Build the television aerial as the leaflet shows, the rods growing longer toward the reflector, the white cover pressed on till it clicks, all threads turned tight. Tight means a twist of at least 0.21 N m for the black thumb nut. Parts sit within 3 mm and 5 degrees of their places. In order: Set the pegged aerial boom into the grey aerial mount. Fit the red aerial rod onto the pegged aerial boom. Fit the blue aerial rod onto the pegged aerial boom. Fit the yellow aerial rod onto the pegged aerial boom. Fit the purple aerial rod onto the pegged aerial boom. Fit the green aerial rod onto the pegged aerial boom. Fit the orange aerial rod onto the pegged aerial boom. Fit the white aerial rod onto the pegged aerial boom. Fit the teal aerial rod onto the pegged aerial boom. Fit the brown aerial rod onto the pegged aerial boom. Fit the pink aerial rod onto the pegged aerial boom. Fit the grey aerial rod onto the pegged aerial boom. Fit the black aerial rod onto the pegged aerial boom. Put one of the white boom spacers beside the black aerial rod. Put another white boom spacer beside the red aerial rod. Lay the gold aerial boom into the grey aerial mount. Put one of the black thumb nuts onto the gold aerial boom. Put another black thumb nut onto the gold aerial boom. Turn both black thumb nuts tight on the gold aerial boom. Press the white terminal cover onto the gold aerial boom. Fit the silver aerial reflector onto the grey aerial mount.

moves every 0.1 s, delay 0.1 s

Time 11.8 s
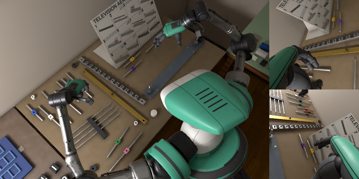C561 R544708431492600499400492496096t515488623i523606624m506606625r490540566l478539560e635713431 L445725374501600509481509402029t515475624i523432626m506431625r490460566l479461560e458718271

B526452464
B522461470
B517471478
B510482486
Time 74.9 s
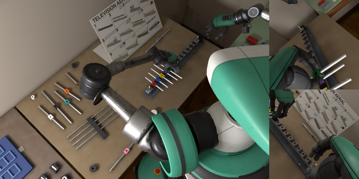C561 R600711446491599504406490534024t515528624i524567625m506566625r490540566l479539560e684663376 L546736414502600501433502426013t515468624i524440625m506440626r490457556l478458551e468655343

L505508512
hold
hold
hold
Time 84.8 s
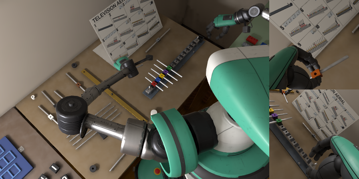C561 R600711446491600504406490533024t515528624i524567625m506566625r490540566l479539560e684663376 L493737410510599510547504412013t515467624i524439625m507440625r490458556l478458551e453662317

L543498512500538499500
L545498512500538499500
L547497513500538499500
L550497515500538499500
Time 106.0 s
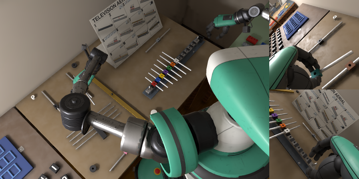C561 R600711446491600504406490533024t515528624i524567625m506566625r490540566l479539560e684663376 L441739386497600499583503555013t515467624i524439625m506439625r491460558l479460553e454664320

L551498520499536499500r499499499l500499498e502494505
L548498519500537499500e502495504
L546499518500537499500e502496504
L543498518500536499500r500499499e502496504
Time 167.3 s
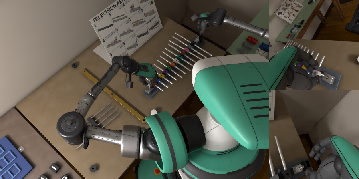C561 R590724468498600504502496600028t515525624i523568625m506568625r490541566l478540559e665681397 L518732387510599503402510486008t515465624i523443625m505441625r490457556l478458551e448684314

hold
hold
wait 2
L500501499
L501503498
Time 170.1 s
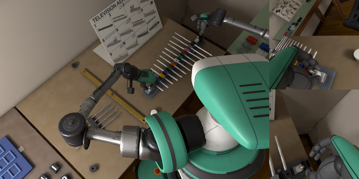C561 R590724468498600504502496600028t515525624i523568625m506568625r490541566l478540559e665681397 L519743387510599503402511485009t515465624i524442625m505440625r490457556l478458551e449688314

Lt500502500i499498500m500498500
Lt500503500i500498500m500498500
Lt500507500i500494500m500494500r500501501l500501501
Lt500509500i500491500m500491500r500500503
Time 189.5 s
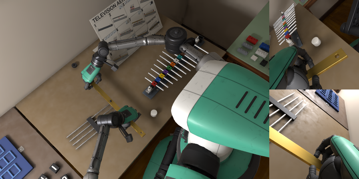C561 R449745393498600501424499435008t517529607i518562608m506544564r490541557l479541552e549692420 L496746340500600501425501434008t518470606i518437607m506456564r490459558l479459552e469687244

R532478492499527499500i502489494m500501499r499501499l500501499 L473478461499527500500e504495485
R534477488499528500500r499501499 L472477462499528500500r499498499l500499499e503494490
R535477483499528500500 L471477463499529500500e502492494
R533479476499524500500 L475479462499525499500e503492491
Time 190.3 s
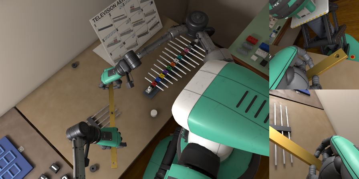C561 R472731380497600500401497490009t517529607i518562608m506545563r490543556l478542551e568679430 L479731310500600501400500491009t518470606i518437608m506455563r490457556l478458551e473682230

L501501491
hold
hold
hold
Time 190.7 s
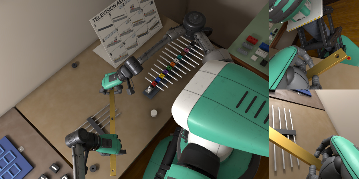C561 R473730373498600500400498493009t517529607i518562608m506545563r490543556l478542551e565679429 L479731303499600501400499494009t518470606i518437608m506455563r490457556l478458551e475683226

hold
B500498494
B501495484
R501500501 B501491472
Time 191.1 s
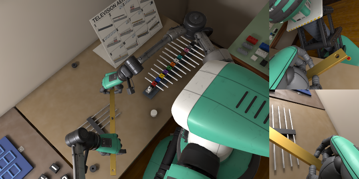C561 R474730374498600500400498494009t517529607i518562608m506545563r490543556l478542551e566679429 L479731304500600501400500495009t518470606i518437608m506455563r490457556l478458551e475683226

B501488461
L501499502 B501484449
B502481439
B502479431
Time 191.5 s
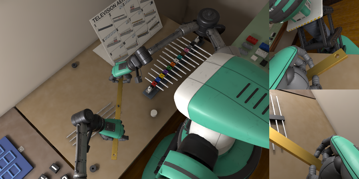C561 R485730391498600500400498506009t517529607i518562608m506545563r490543556l478542551e581679434 L482731321500600500400500507009t518470606i518437608m506455563r490457556l478458551e469683242

B501477425
B501475420
B501474417
B502474416
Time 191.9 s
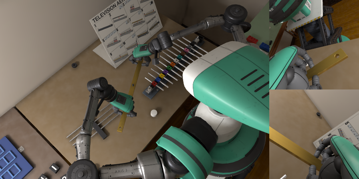C561 R506731414498600500403498524009t517529607i518562608m506545563r490543556l478542551e612679439 L490731346500600500403500525009t518470606i518437608m506455563r490457556l478458551e463683274

B501474417
R500499499 B502475419
B501477423
B502479430
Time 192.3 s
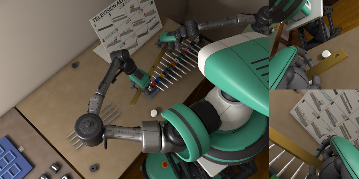C561 R543731440498600500413498549009t517529607i518562608m506545563r490543556l478542551e647679437 L510731378500600500413500549009t518470606i518437608m506455563r490457556l478458551e464683311

B501481439
B501484448
B501487458
B501490469
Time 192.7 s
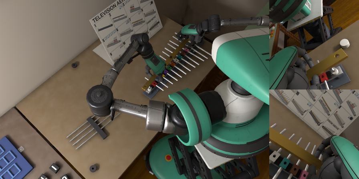C561 R567731450498600501421498561009t517529607i518562608m506545563r490543556l478542551e673679430 L525731394500600500421500562009t518470606i518437608m506455563r490457556l478458551e470683339

B501494482
hold
hold
hold
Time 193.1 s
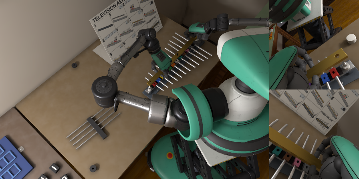C561 R577730453498600501425498566009t517529607i518562608m506545563r490543556l478542551e681679427 L532731400500600500425499566009t518470606i518437608m506455563r490457556l478458551e474683348

hold
hold
R501506500 L501505500
R500511501 L500511500
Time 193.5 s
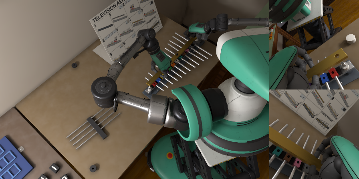C561 R577731453498600501425498566009t517529607i518562608m506545563r490543556l478542551e681679427 L531731399500600501425499566009t518470606i518437608m506455563r490457556l478458551e473683348

R500514501 L500514501
R500511501 L500512501
R500507500 L500507500
hold
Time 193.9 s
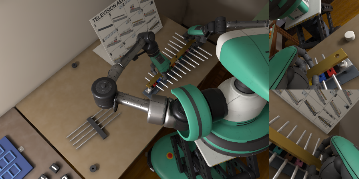C561 R576736453499600501425498566009t517529607i518562608m506545563r490543556l478542551e681681427 L531737400500600500425500566009t518470606i518437608m506455563r490457556l478458551e474684348

R500500500
hold
L501500500
R501500500 L501501500
R501502501 L501503501
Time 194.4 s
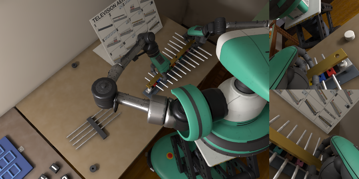C561 R576736453498600501425498566009t517529607i518562608m506545563r490543556l478542551e681682427 L531737400500600501425500566009t518470606i518437608m506455563r490457556l478458551e474685348

R501505501 L501505501
R501506501 L501506501
R500506500 L500507500
R500506499 L500506500
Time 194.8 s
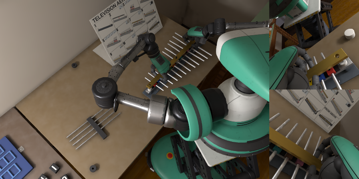C561 R577738454498600501425498566009t517529607i518562608m506545563r490543556l478542551e681683427 L531739400500600500425500566009t518470606i518437608m506455563r490457556l478458551e474685348

R500505499 L500505499
hold
hold
L500499500
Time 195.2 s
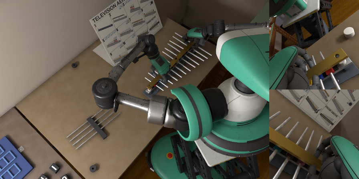C561 R577740453498600501425498566009t517530607i518562608m506545563r490543556l478542551e681683427 L531741400500600501425500566009t518470606i518437608m506455563r490457556l478458551e474686348

hold
R500500500 L500500500
R500504500 L500504500
R500508499 L500508499
R500508499 L500509499
R500506500 L500506500
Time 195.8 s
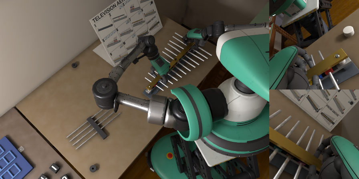C561 R577742453498600501425498566009t517530607i518562608m506545563r490543556l478542551e681684427 L531743400500600500425500566009t518470606i518437608m506455563r490457556l478458551e474687349

L500503500
hold
R500500499
hold
hold
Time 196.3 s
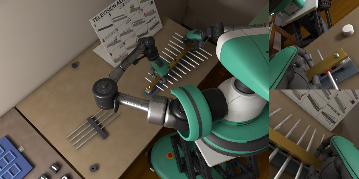C561 R577743453498600501425498566009t517530607i518562608m506545563r490543556l478542551e681685427 L531744400500600501425500566009t518470606i518437608m506455563r490457556l478458551e474687349

hold
Rt500506498i502491495 Lt500492497i501509496
Rt500502499i501497499 Lt500497499i500503499
Rt500499500i500501500 Lt500501500i500499500
Rt500498500 Lt500502500
Rt500497501i499502500 Lt500503501i500498500
Rt500497500i500502499 Lt500503501i500498500
Rt499496500i499506500m500500502r500499501l500499501 Lt500503500i500496500
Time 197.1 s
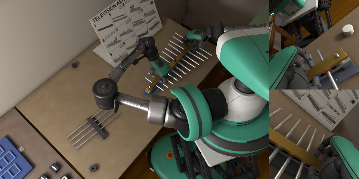C561 R577743453499600501425498566012t517527608i517564609m506545563r490543556l478542551e681685427 L531744400500600501425499566012t518472607i518435608m506455563r490457556l478458551e474687348

Rt500498499i500504500m500499506r501497503l500500503 Lt500502499m500501503r500502502l500501502
Rt500500499m500498507r500498506l500499504 Li499498500m500501507r500501504l500501503
Rm500499507l501497504 Lm500501508r500502507l501502506
Ri500500499m500500505r500500503l501498505 Lt499500500m500500506l501501503
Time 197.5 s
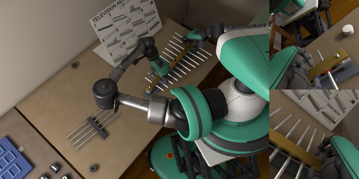C561 R577743453499600501425498566016t517525607i517568608m506543569r490540560l478541554e681685427 L531744400500600501425499566016t518475607i517432608m506457568r490458558l478459553e474687349

Rm500500504r500500502 Lm500500505r500500504
R500499500r500500502 Lr500500502l500500502
R500496500m500500501r500500502l500500502 L500496500r500500502
R500491500r500500502 L500491500r500500502
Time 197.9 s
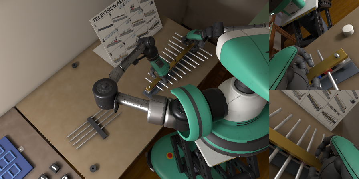C561 R577743453499600501425498566015t517525606i517568607m506543574r490540564l478539559e681685427 L531744400500600501425499566015t517475607i517432608m506457574r490459564l478460557e474687349

R501484500r500500502 L500484500r500500502l500500502
R500479500e502489499 L500479500e499490499
R500476500e500488500 L500477500r500501501
R500479500e500490500 L500479500
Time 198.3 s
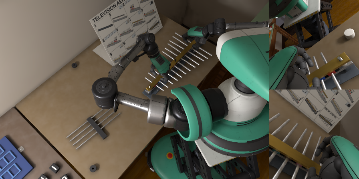C561 R577737453498600501425498566015t517525606i517568607m506543574r490540566l478539560e681683427 L531737400500600501425499566016t517475607i517432608m506457574r490459566l478460559e474685348

R500487500 L500487500500500500500l501501501
L500494500
hold
hold
hold
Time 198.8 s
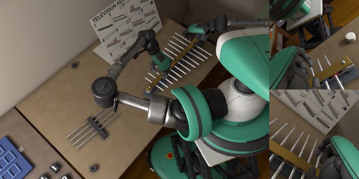C561 R577732453498600501425498566015t517525606i517568607m506543574r490540566l478539560e681680427 L531733400500600501425499566016t517475607i517432608m506457574r490460566l479461560e474683348

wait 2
Lt501502504i500496506m500500505
Lt501512513i500484515m499498521
Lt501523517i504471516m498478542
Lt500531512i506470509m499445544
Lt498526504i505483502m501446528
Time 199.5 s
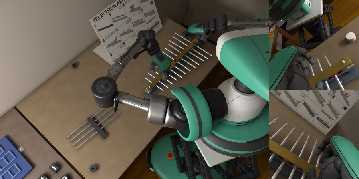C561 R577732453499600501425498566015t517525606i517568607m506543574r490540566l478539560e681680427 L531733400500600501425499566028t518482616i517421620m506457588r490460566l479461560e474683348

Li503495500m502460508
Lt498506499i502497499m501482500
hold
Ri500500501
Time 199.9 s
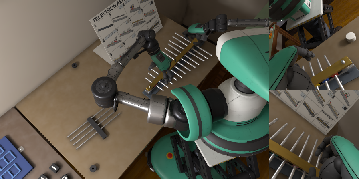C561 R577732453499600501425498566015t517525606i517568607m506543574r490540566l478539560e681680427 L531733400500600501425499566096t516512623i523396625m506397625r490460566l479461560e474683348

Rt500498504i499504506m500500504
Rt501488513i500515515m499502520
Rt501477517i501529516m498522542
Rt500468512i506530509m500555545
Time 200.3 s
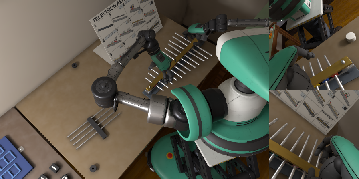C561 R577732453499600501425498566018t517524609i517571612m506543576r490540566l478539560e681680427 L531733400500600501425499566096t515512623i523398625m506394625r490460566l479461560e474683348

Rt498474504i506520501m501554529
Ri505508499m502541508
Rt498495499m501518500
hold
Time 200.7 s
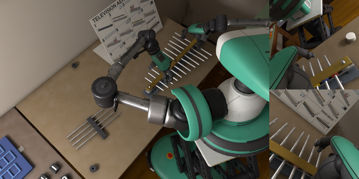C561 R577732453499600501425498566096t516489624i522605624m506598626r490540566l478539560e681680427 L531733400500600501425499566096t515512623i523398625m506394625r490460566l479461560e474683348

hold
hold
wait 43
L500488500t500492502i500501500m500503500
L499475500t500486502i500507500m500509500
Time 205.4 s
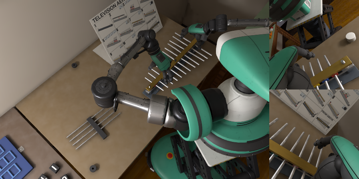C561 R577732453499600501425498566096t515488623i523606624m506606625r490540566l478539560e681680427 L531733400500600501425499566096t515512623i523398625m506394625r490460566l479461560e474683348

L494460500t500485501i500509500m500512500
L485452498500498500500t500489500m500512500e498484492
L470455496500487500500t500491499i500508499m500512500
L456465494500475500500t500489500i500509500m500512500
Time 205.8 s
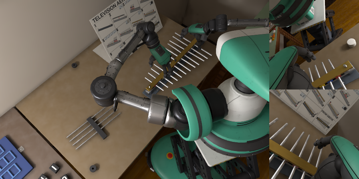C561 R577732453498600501425498566096t515488623i523606624m506606625r490540566l478539560e681680427 L530722400500600501425499566078t515498625i523407626m506404625r490460566l479461560e473679347

L449479493499466500500t500487500i500510500m500512500
L450488493499463500500t500495500i500511500m500512500
L453496494499461500500t500498500i500509500m500505500
L456499494499461500500t500498500i500505500m500504500
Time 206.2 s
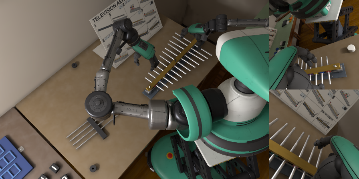C561 R576732453498600501425498566096t515488623i523606624m506606625r490540566l478539560e681680427 L510709397500600501404500529049t515484625i523419626m506421625r490460566l479461560e470678329

L459500494500462500500
L460500494500462500500t500499500i500502500
L461500494500462500500t500492499i500505499m500505499r500500498l500499498
L462500495500462501500t500499500i501500500m501500500r500499500l500499500
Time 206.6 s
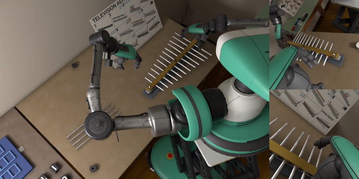C561 R577732453498600501425498566096t515488623i523606624m506606625r490540566l478539560e681680427 L495709395500600500402501482044t515483625i523424626m506424625r490460566l479461560e471681312

L464500495500462501500m500499500r500499500
L465500496500462500500i500497500r500500501l500500501
L465500497500462500500e508505475
L464502498500462501500
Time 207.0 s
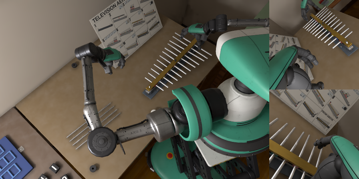C561 R577732453498600501425498566096t515488623i523606624m506606625r490540566l478539560e681680427 L479709393501600500425501433041t515481624i524425626m506425625r490459566l479460560e475682299

L465503499500462501500
L466506501500462501500
L467507504501462501500
L467509506501462501500
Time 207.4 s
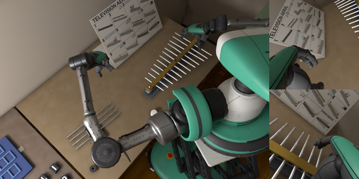C561 R576732453498600501425498566096t515488623i523606624m506606625r490540566l478539560e681680427 L463710392501600500477501403042t515482625i523425625m506424625r490460566l478460560e478683292

L468511508500461501500
L469513511500461501500e496501507
L470515514500462501500
L471517517500462502500
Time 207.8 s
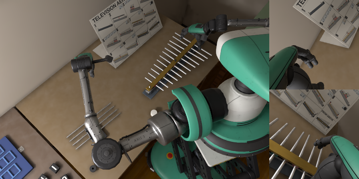C561 R577732453499600501425498566096t515488623i523606624m506606625r490540566l478539560e681680427 L451713395501600502524501403042t515482625i523424625m506424625r490460566l478460560e478682292

L473520519500462502500
L474521521500461502500
L474522523500461501500
L474523525499461502500
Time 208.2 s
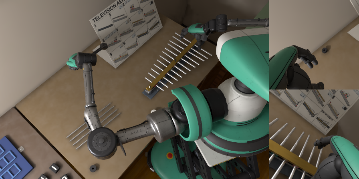C561 R577732453499600501425498566096t515488623i523606624m506606625r490540566l478539560e681680427 L438722402500600502575502434042t515482625i523424625m506424625r490460566l478460560e474682301

L473525527499462502500
L472527528499462502500
L470530531499462501500e500507572
L470531534499465502500
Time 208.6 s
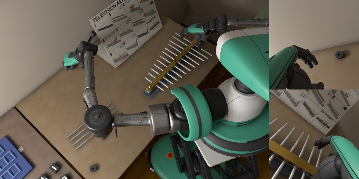C561 R576732453499600501425498566096t515488623i523606624m506606625r490540566l478539560e681680427 L426731412498600502598502482042t515482625i523424625m506424625r490460566l478460560e470684323

L475529538499477502500
L484528539499490502500
L495523530
L504518518
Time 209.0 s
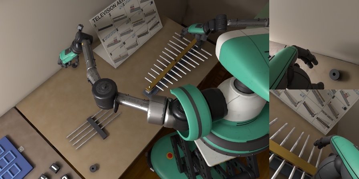C561 R576732453499600501425498566096t515488623i523606624m506606625r490540566l478539560e681680427 L416744427498600500599502516042t515482625i523424625m506424625r490460566l478460560e475688351

L506511508
hold
hold
L501500500
